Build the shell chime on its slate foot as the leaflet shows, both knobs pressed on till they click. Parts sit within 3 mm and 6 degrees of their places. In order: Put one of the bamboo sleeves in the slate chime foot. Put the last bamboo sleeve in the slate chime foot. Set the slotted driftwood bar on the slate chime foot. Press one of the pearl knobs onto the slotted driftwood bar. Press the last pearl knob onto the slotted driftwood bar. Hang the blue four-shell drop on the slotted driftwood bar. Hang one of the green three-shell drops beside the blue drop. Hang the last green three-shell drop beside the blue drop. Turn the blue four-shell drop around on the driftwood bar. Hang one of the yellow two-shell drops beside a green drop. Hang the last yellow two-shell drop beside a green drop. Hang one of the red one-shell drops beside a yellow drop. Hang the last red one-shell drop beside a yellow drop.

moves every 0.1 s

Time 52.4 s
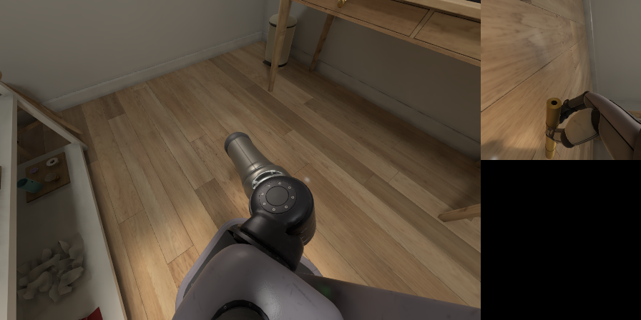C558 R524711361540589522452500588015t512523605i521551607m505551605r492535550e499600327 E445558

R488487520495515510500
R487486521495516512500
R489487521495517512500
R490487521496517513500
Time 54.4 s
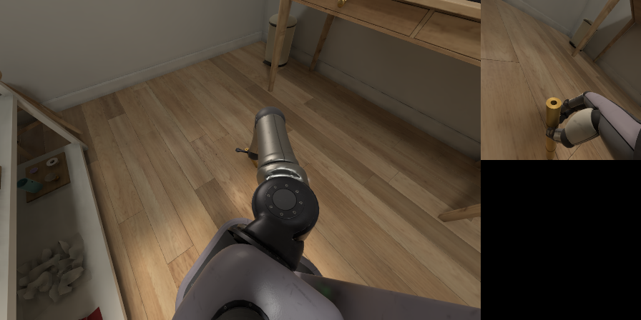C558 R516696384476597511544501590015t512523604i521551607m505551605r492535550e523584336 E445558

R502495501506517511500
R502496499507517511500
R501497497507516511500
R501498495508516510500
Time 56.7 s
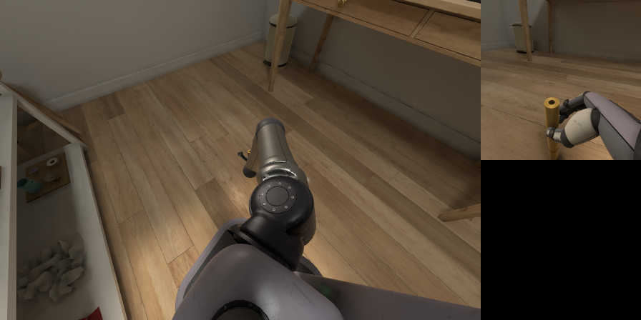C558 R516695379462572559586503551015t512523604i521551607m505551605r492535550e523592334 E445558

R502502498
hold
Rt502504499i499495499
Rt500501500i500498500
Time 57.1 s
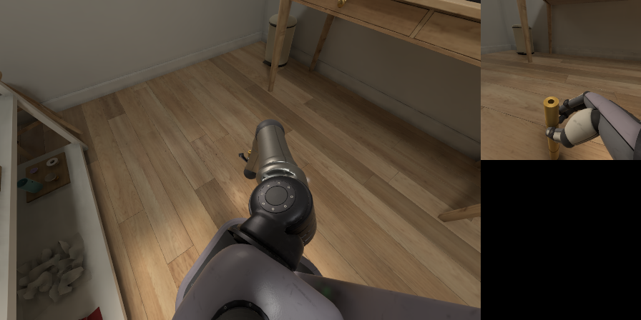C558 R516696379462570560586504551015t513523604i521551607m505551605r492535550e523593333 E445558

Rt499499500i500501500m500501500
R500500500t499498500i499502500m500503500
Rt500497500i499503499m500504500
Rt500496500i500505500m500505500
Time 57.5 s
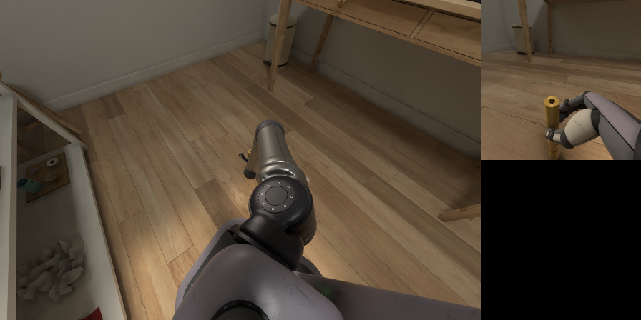C558 R516696379462570560586504551020t512520605i521553607m505554605r492535550e523594333 E445558

Rt500493500i499512499m500508501r500499502
Rt500497500i499509499r500499504
hold
Ri500501499m500502500r500500503
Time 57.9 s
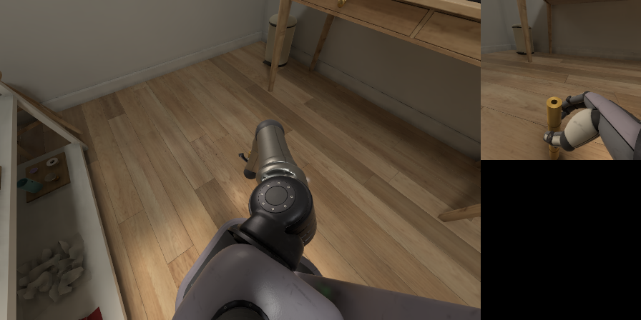C558 R516696379462570560586504551033t512516605i520563606m505561606r492534554e523594333 E445558

hold
Ri500499500
Ri500499500
R499498500499500498500
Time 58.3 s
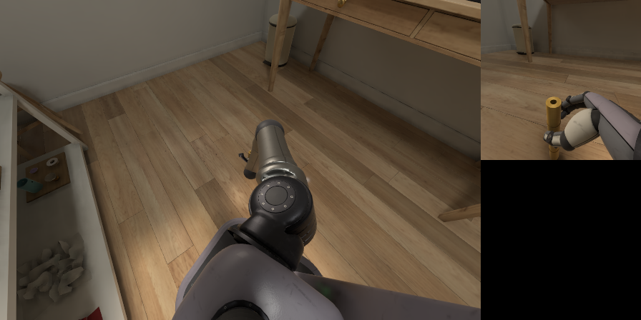C558 R516696379462570560586504551032t512517605i520562606m505562605r492534555e523594333 E445558

R498498501498500496500
R497497502497500495500
R497497502497500495500
hold
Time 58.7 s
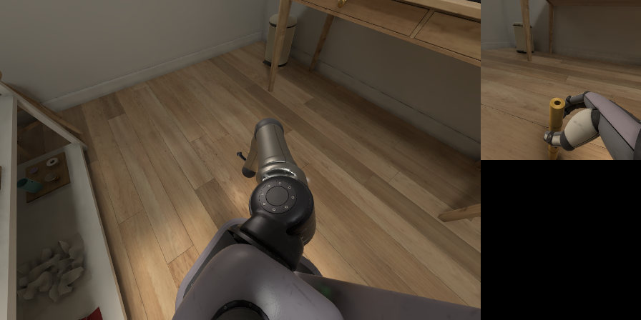C558 R515695379465574558586501551032t512517605i520562606m505562605r492534555e522592334 E445558

hold
hold
hold
Rt501505500i500495500m500495500
Rt501506500i500494500
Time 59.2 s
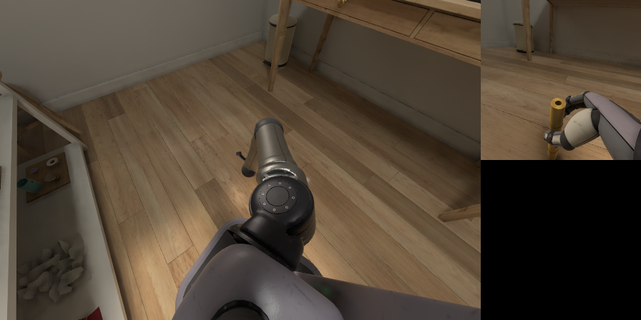C558 R515695379466575557586500551028t512519605i520559606m505559605r492534555e522592334 E445558

Ri500494500m500495500
Rt500505500i500494500m500495500
Rt500504500i500494500m500495500
Rt500504500i500494500m500494500
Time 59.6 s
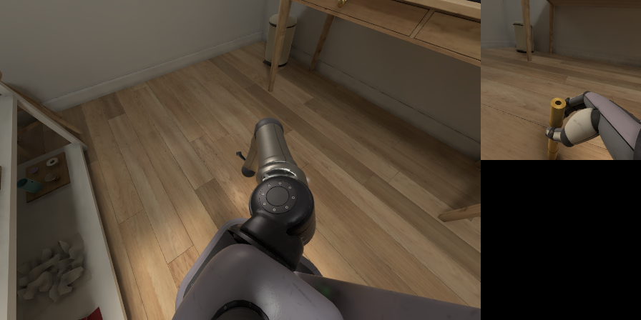C558 R515695379466575557586500551018t513523605i520552606m505555606r492534555e522592334 E445558

Rt500499500i500493500m500500499
Rt500505499i499498499m500498499
Rt500509497i499498498m500497498r500500498
Rt500508498i499498498m500496499
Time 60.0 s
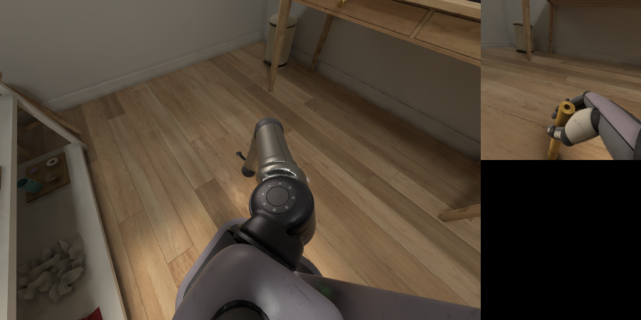C558 R515695379466575557586500551010t513528604i519548605m505552605r492534554e522592334 E445558

Rt500505499m500497499r500500498
Rt500499501i500499501m500498501r500500502
Rt500500501i501498501m500497501
Rt500501501m500497501
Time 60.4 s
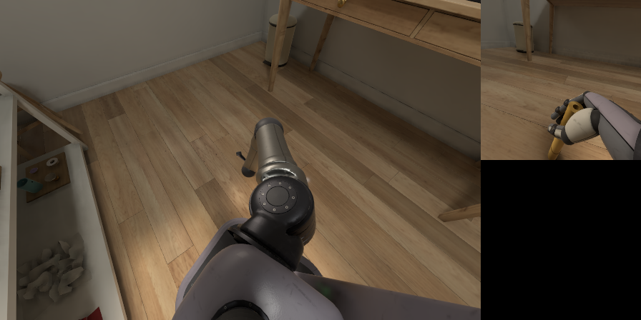C558 R515695379466575557586500551006t513529604i520547605m505549605r492534555e522592334 E445558

Rt500503501i500495500m500495500
Rt500504500i500495500m500495500
Rt500505500m500495500
Rt500505500
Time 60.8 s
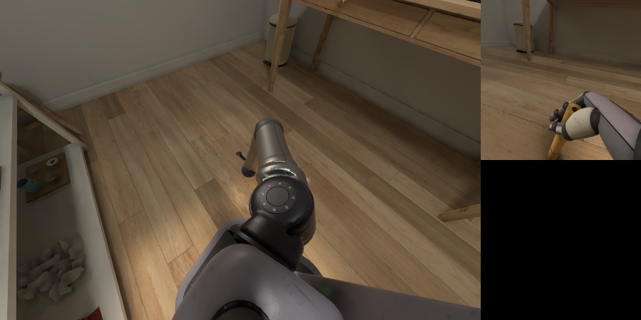C558 R515695379466575557586500551000t513533605i520542606m505544606r492534556e522592334 E445558

Rt500501499m500499499
Rt500505498i499497499m500498498r500500498
R499499501499500499500
R498499503497500499500i499496499m500497499r500500498
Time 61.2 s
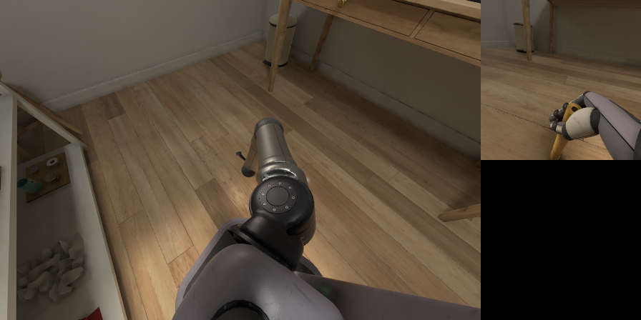C558 R515695379466575557586500551000t513534604i520541605m505543605r492534554e522592334 E445558

R498499505496500498500r500500498
R498499505496500498500i499497499r500500498
R498500505496500498500r500500498
R498500505496500498500
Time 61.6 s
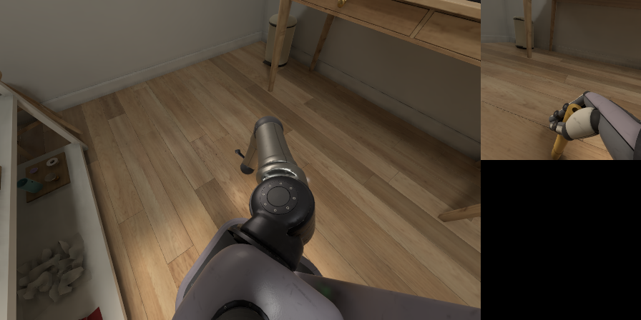C558 R514696381468578553586501551000t513534604i520541605m505542605r492534552e522591334 E445558

R497499505496500498500
R497499505496500498500
R497499505496500498500
R498500505496500498500
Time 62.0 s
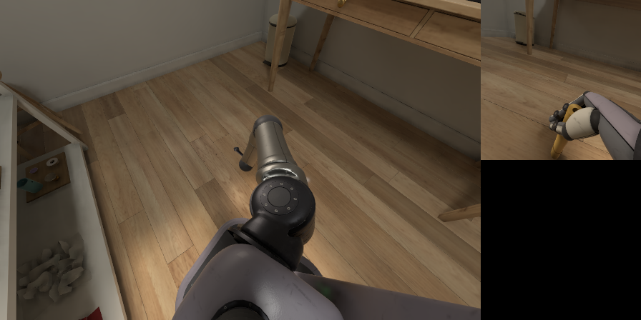C558 R514696383470581549586501551000t513534604i520541605m505542605r492534551e521590335 E445558

hold
R499499502498500499500t500504499i499499499
Rt500501500i500499500m500499500
Rt500499500i500501500m500501500
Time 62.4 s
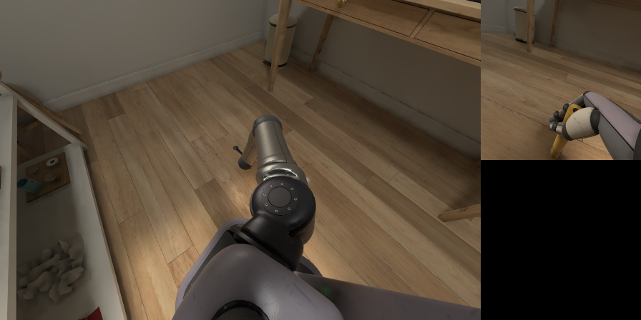C558 R513696383471583547586502551000t512533604i520541605m506542605r492534551e521590335 E445558

Rt500498500i500502501m500502500
Rt500497500i500504501m500504500
Rt500496500i500505500m500505500
Rt500489500i500513500m500512500r500500502
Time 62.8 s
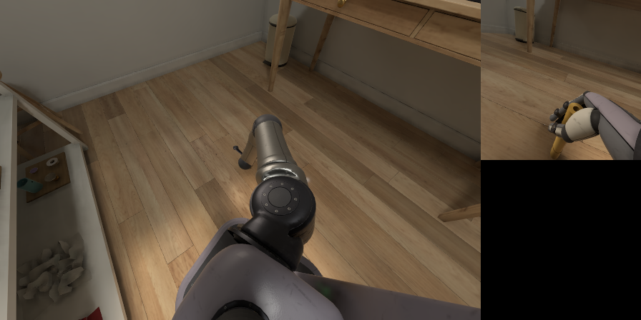C558 R513696383471583547586502551003t512530604i520545606m506546605r492534551e521590335 E445558

Rt500481500i501521500m500518500r500500503
Rt500484500i500515500m500517500
Rt500490500i500512500r500500502
hold
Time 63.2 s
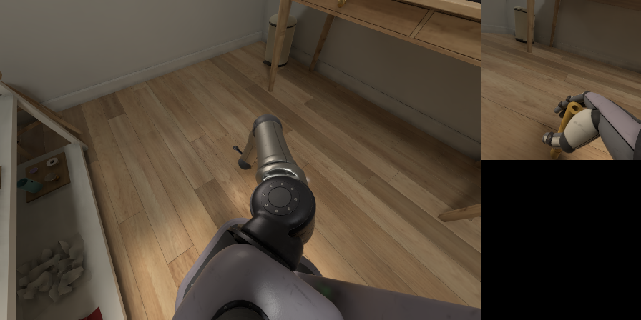C558 R513696383471583547586502551037t512513605i520563606m506564605r492534554e521590335 E445558

Rm500502500r500500501
hold
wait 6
R502497498503500501500t500501500i500499500m500499501
R503495496505500503500
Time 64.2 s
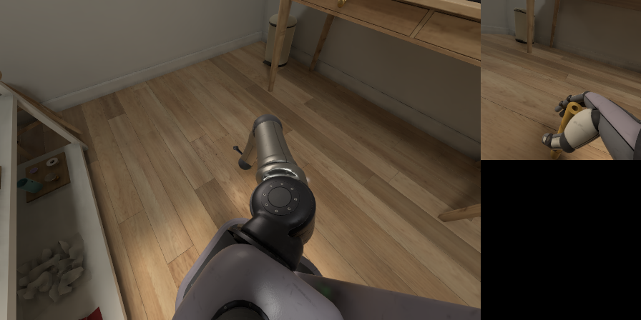C558 R514696383470582549586501551039t512513605i520565606m506565605r492534555e521590335 E445558

R505493494508500504500m500499500
R505492494508500504500
R505492494509500504500
R505492494509500505500
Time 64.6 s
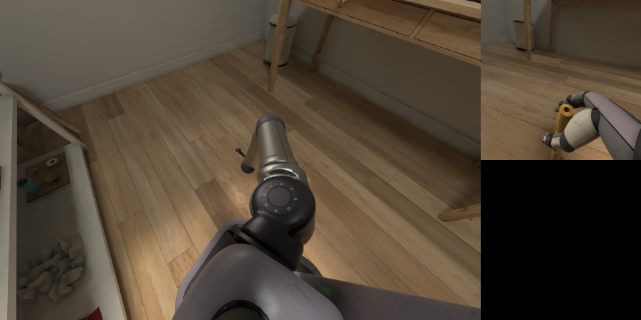C558 R515693381466576556586501551038t512513605i520564606m506564605r492534555e523589335 E445558

R505492494509500505500
R505492493509500505500
R505492494509500504500
R505493494508500504500
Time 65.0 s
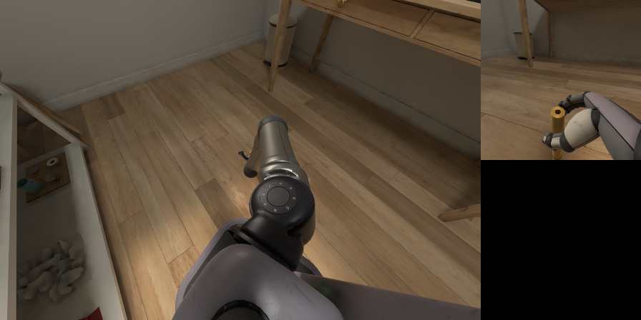C558 R517690380463568563586500551038t512513605i520564606m506564605r492534555e525590334 E445558

R504494496506500503500
hold
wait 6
R500500499
R500500498500501500500t500504500i500495500m500496500
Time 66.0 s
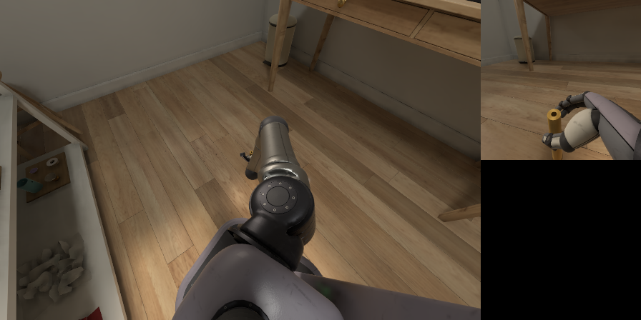C558 R517689379461564566586500551038t512513605i520564606m506564605r492534555e526591334 E445558

Rt500505500i500494500m500495500
Rt500505500i500494500m500495500
Rt500505500i500493500m500495500
Rt500504500i500493500m500495500
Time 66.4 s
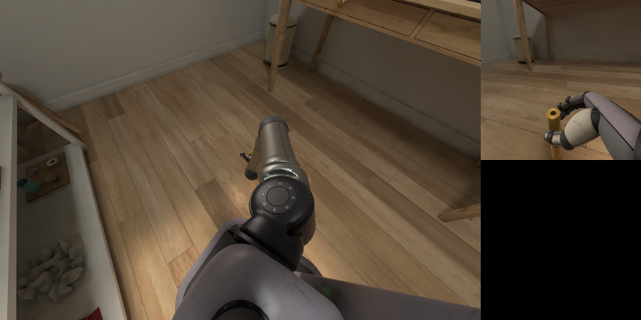C558 R517689379462564566587500550027t512519605i520558606m506559605r492534555e526591334 E445558

Rt500504500i500493500m500495500
Rt500505500i500493500m500495500
Rt500505500i500493500m500495500
Rt500500499i500498499m500495500
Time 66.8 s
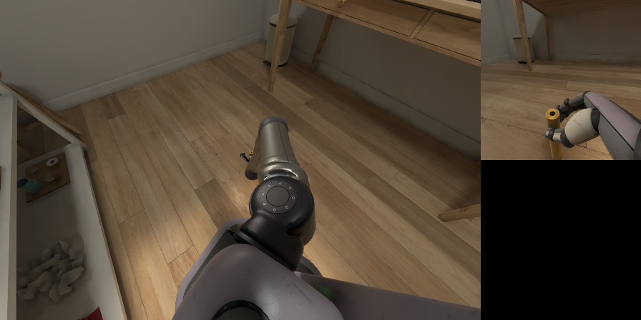C558 R517689379462564566587500550017t512522605i521551607m506553605r492534555e526591334 E445558

Rm500495500
Rt500505499i499494499m500499500
Rt501509499i499494499m500500499r500500499
Rr500500498
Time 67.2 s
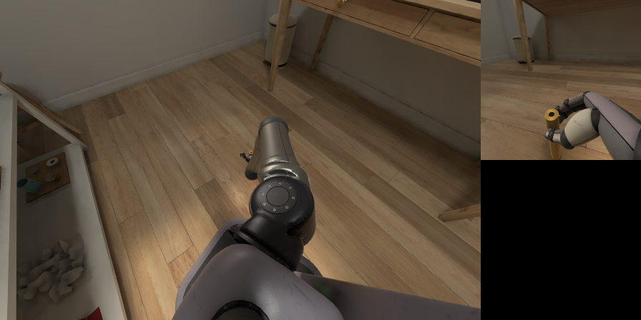C558 R517689379462564566587500550016t512521605i521549606m506551606r492534555e526591334 E445558

hold
Rr500500498
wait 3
Rm500499500r500500499
hold
hold
R500493500
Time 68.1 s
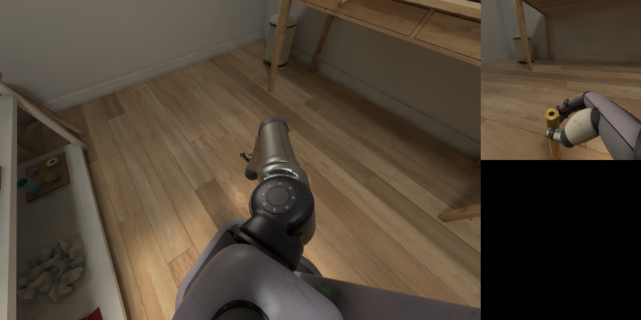C558 R517689378462564566587500550016t512522605i521550607m506551605r492534551e526591334 E445558

R500486500
R500481500
R500479500
R499479500
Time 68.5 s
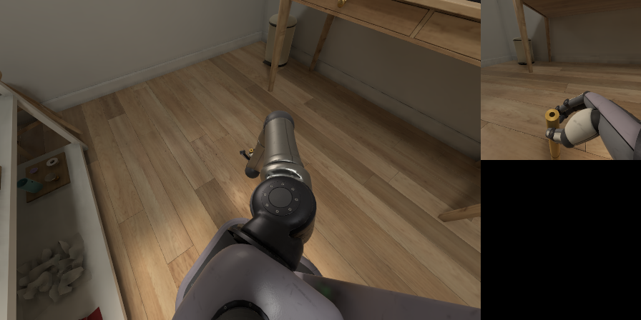C558 R517684379462565566587500550015t512522605i521550606m506551605r492534551e529586335 E445558

R500480500
R500486499
hold
hold
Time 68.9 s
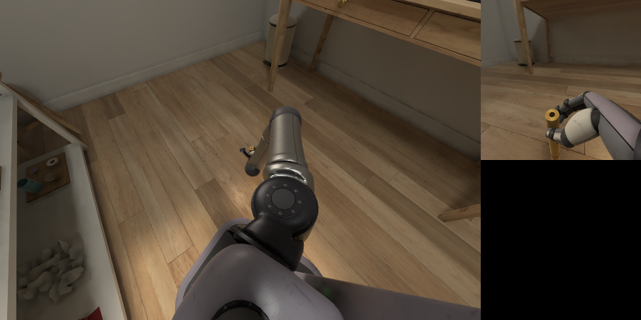C558 R517680378462565566587500550015t512522605i521550606m506551605r492534551e533582335 E445558

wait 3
R500499500
hold
Rt503507499i499494498
hold
